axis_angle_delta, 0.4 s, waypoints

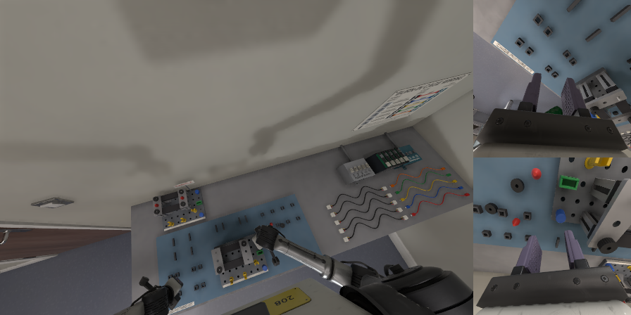R 165 -126 147, 0 0 -100, -31 95 0, 40. L 98 290 186, 0 0 -100, 59 -81 0, 36. Base. Camera 218 -18 1011, 41 -13 -90, -30 -95 0

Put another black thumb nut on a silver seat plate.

right position: 0.3 -5.0 -2.2; rotation: 0.00 0.00 1.00 17.9
left position: 0.0 1.8 -0.1; rotation: -0.07 0.00 1.00 2.7
base: 0.0 0.0 0.0
